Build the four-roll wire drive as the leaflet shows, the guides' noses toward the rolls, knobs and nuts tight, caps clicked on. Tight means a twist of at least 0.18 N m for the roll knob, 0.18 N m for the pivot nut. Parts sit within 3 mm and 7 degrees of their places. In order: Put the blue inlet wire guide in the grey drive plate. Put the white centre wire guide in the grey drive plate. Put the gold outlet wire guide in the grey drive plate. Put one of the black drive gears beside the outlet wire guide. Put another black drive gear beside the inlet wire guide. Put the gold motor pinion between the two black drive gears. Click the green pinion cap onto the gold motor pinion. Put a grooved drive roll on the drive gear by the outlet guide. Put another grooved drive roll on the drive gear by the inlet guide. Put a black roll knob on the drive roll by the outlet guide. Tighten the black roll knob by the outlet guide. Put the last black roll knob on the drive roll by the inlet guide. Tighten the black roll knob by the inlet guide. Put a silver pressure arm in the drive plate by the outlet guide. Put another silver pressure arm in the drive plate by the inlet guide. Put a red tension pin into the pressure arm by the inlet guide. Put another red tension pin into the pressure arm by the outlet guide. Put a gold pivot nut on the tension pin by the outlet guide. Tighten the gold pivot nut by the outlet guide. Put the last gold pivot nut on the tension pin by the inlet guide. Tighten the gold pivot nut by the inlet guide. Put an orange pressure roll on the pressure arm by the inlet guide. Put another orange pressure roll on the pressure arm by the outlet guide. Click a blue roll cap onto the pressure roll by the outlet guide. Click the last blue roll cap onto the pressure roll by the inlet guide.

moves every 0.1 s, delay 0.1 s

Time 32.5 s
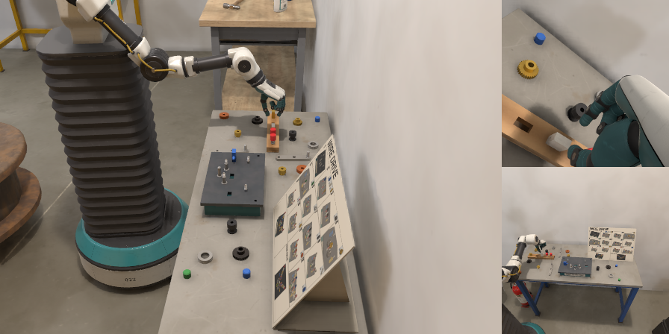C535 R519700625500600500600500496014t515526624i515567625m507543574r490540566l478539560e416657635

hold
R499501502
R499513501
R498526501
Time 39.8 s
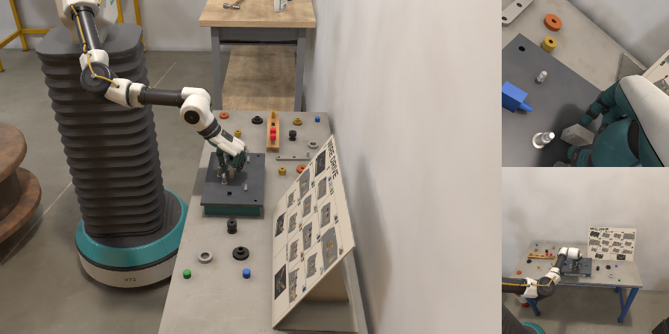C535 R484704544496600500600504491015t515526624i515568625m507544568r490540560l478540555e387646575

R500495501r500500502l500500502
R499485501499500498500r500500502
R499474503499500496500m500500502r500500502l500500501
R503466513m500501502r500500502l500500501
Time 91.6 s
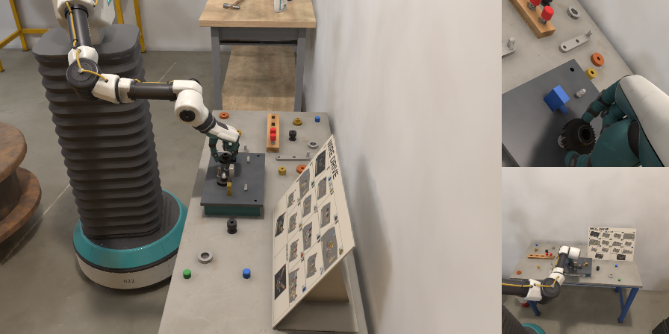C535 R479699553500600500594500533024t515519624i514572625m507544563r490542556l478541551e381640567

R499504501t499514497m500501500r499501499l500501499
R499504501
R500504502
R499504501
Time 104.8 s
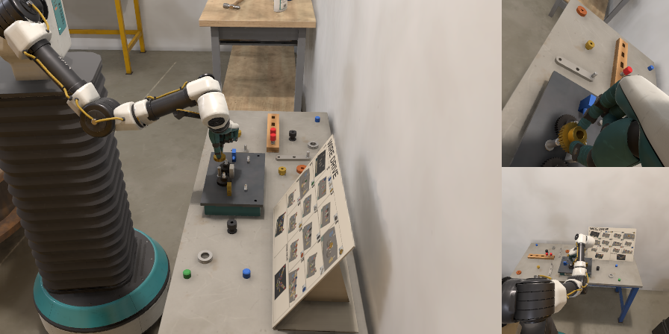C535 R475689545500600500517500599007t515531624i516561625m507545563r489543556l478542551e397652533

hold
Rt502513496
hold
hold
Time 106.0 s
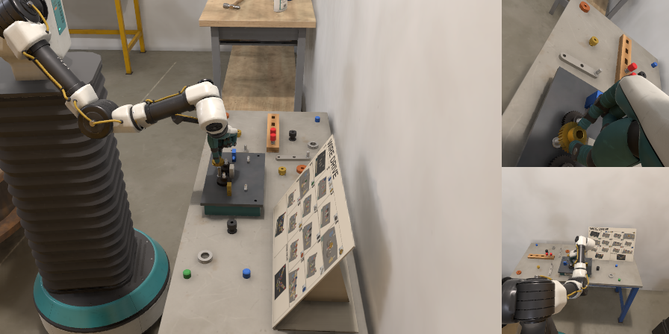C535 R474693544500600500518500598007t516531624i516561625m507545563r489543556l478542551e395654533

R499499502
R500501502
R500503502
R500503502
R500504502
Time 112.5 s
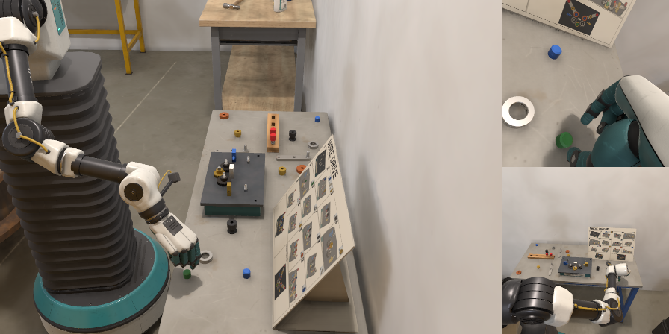C535 R457712455500600500584500446018t515524624i515570625m506544574r490541566l478539560e363650499

R499518501
R499510501
hold
hold
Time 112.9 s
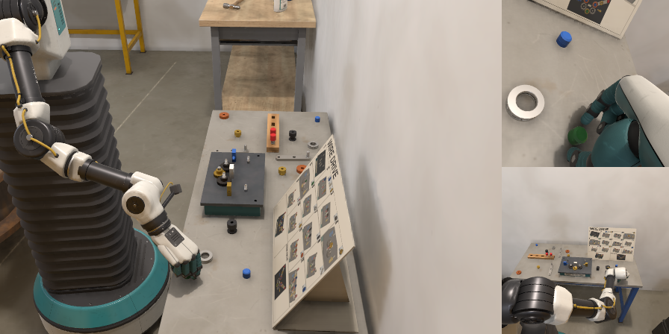C535 R457721455500600500584500446018t515524624i515570625m506544574r490541566l478539560e366653503

hold
hold
Rt500504500i500497500
Rt500505500i500496500
Rt500505500i500496500
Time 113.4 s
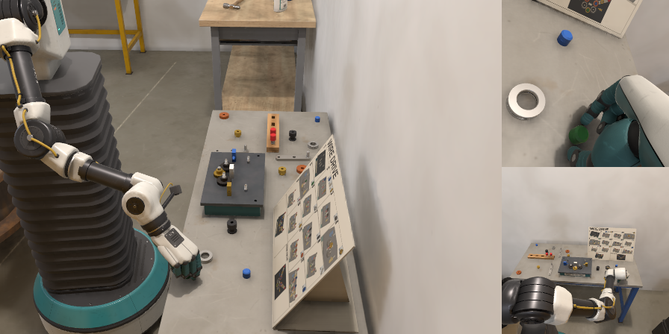C535 R457721455500600500584500446017t515525624i515569625m506544574r490541566l478539560e366653503

Rt500504500i500496500
Rt500504500i500495500
Rt500504500i500495500
Rt500504500i500497500
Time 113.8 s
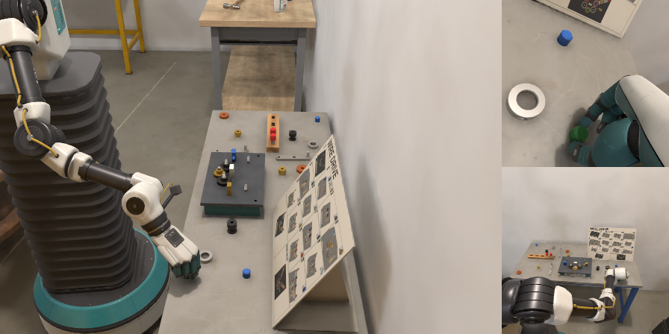C535 R457721455500600500584500446008t515531625i515564626m506544574r490541566l478539560e366653503

Rt501504499i501496499l501500499
Rt501508497i502491497m500500498r500500498l501501498
Rt501512496i502487496m500500497r500500497l501500497
Rm500500497l501500497
R500489502t501513496m500500497r500500497l501500497
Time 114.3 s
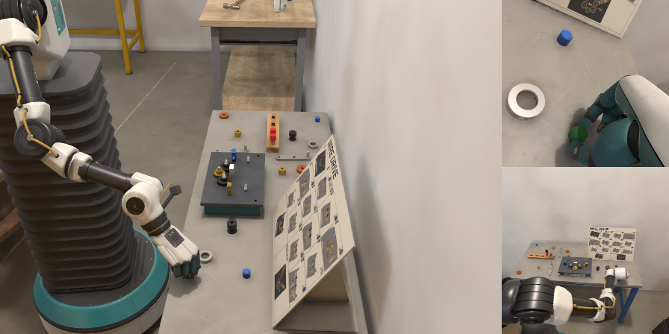C535 R457721455500600500584500446006t515532624i516562625m506544572r490541564l479539558e366653503

R500477504m500500497r500500497
R502470517500496500500m500500497l500500498
R505472535500490500500i502488496m500500497r500501497l500500498
R508477549500485500500
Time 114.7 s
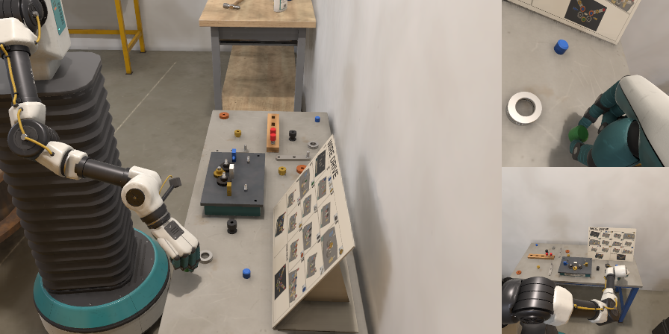C535 R457715457500600500585500447006t515533624i515562625m506544569r490540560l479539555e363651500

R510482554500482501500m500500497r500501497l500501498
R511485557501479501500
R511486557501477500500m500500497r500501498l500501498
R510486556501476500500
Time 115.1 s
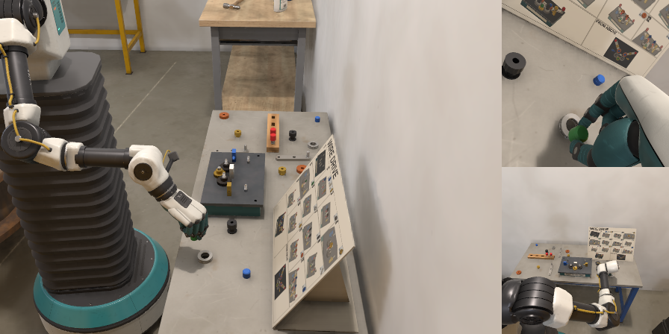C535 R461707478500600500595500469006t515532624i516562625m507544565r490542557l478540552e359653501

R510486556501475500500
R510485557500475500500m500501499r500501499l500501499
R511485557500475500500
R511486556501475500500
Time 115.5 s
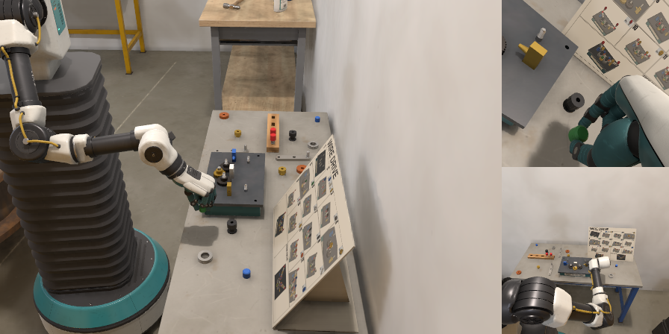C535 R465702500500600500600500502006t515532624i516562625m507544563r490542556l478541551e362657507

R511486556501476500500
R510485557501477500500
R510485557500478500500
R509486553500481500500
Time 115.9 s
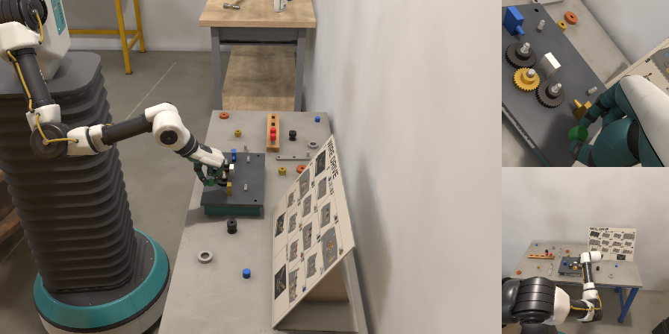C535 R470697522500600500594500535006t515532624i516562625m507545563r490543556l478541550e370662518

R508489547500485500500
R506496536500490500500
R504505525501494500500
R502507513501497500500
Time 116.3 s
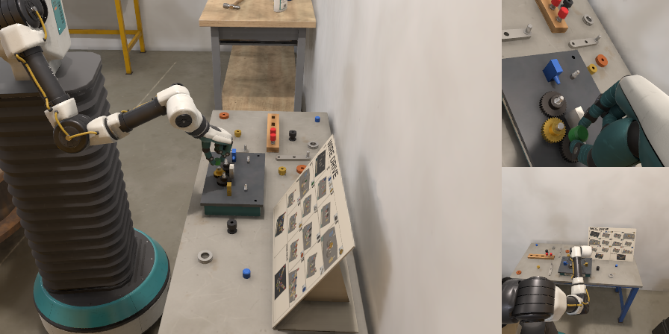C535 R474693541500600500584500554006t515532624i516562625m507545563r490543556l478541550e378664532

R500503505
R499499501500500500500
hold
R499498501
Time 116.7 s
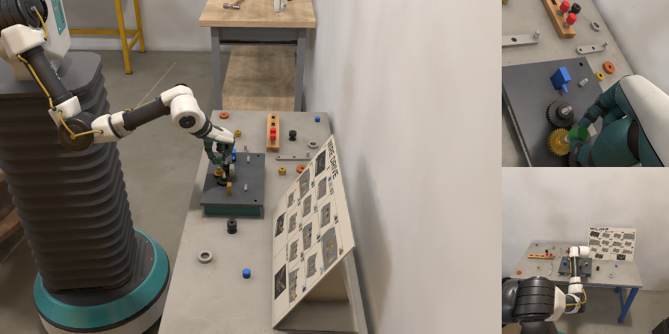C535 R474695544500600500582500557006t515532624i516562625m507545563r490543556l478541550e379665535

R499499501
R499501501
R499504501
R499505501
R499504501
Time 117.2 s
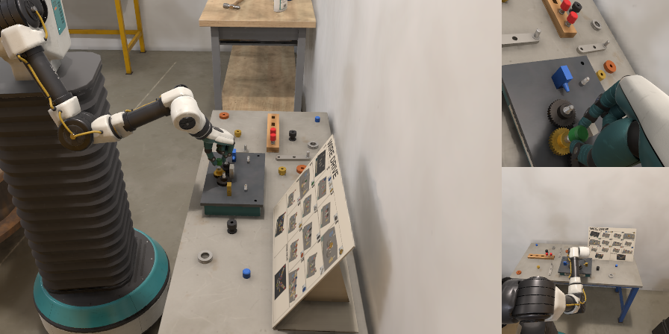C535 R474697544500600500582500557006t515532624i516562625m507545563r490543556l478541550e379665535

R499504500
R499504500
R499505501
R499504501
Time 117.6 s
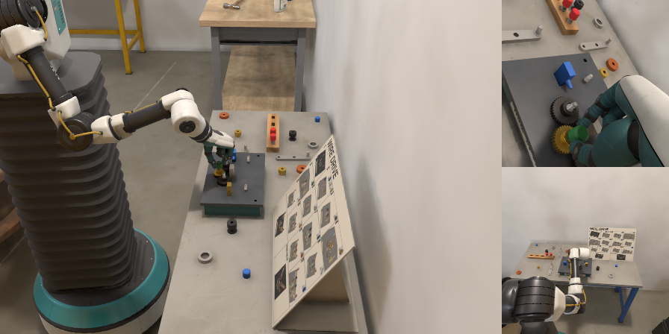C535 R474699544500600500582500557006t515532624i516562625m507545563r490543556l478541550e378665536

R499502501
hold
hold
Rt501514496i502485495l500500501
Rt503524491i504476490m500500501r500500501l501500501
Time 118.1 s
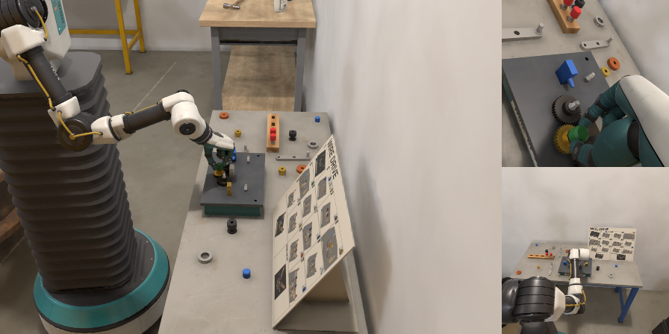C535 R474701544500600500582500557006t515533624i516562625m507545563r490543556l478541550e378665536

R499499501t504530487i506470486
R499500501
R499502501t503530487r499500499
R499503501i506469486m500500499
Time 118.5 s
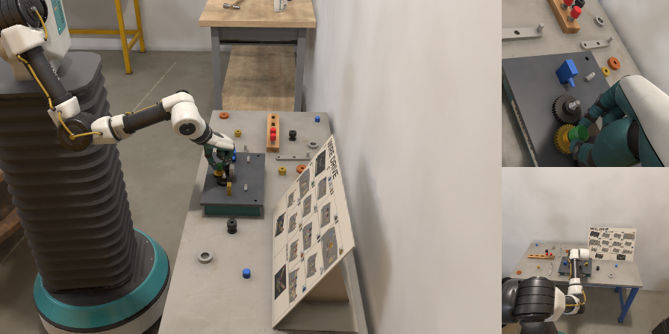C535 R474701544500600500582500557005t516534624i515562625m507545563r490543557l479541551e378665536

R499504501
R499505501
R499507501
R499507501
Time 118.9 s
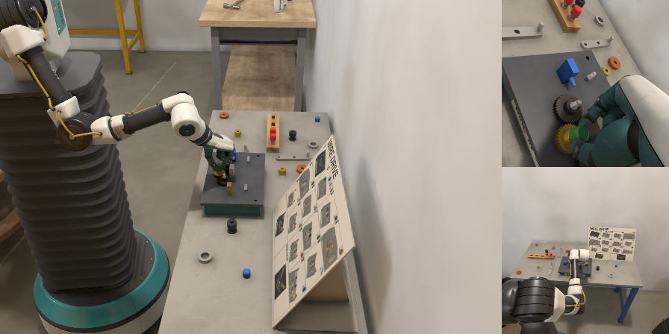C535 R474702544500600500582499557005t515533624i515561625m507545562r489543556l478541551e378666536

hold
hold
R499504500t502516495i503484495
R499501500t501500500i500499500
R499499501t500498500i500502500
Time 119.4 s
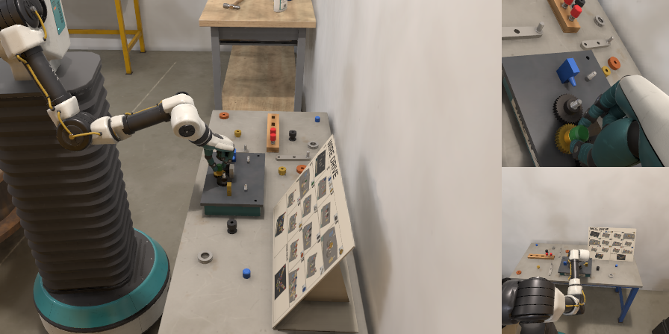C535 R474702544501600501582499557005t516533624i516562626m507545562r489543556l478541551e378666536

R499498501t499496500i499503500
Rt500489500i500509500m500500502r500499502l500499502
R499495500t500482500i500518499m500497504r501497503l500499504
R499484499499500500500t500486500i500513500m500499506r500498506l500499503
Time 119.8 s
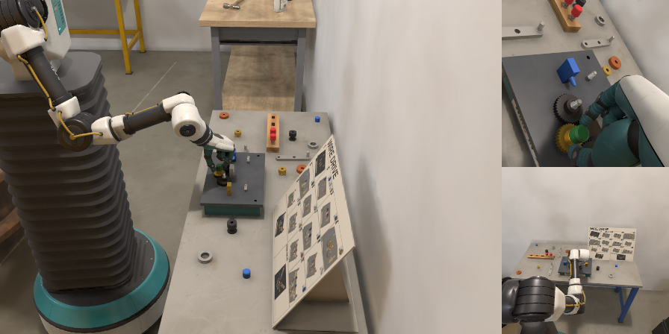C535 R474702544500600500582500557018t515524624i515569626m507545564r490542557l478541552e378666536

R499472495499501501500t500493500m500500506r500499504l501499505
R498469478499506501500m500500506
R496475460500512500500m499500505r500500502l501499503
R494490446500518500500r500500502l500500502
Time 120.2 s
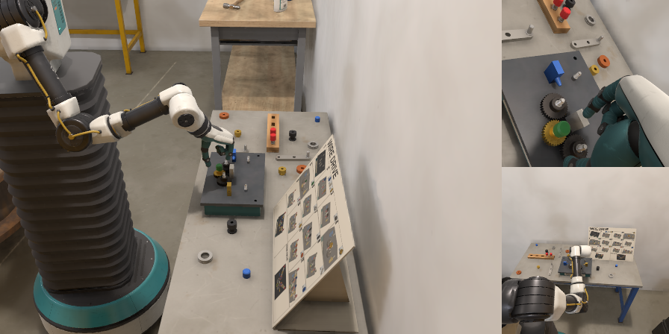C535 R474693538499600499585501552032t515514624i515580626m507543571r490540562l479539558e379664532

R493503442500521500500m500500502r500500502
R493511441500523500500m500500501r500500502
R494512441499524500500r500500502
R494512441499525500500
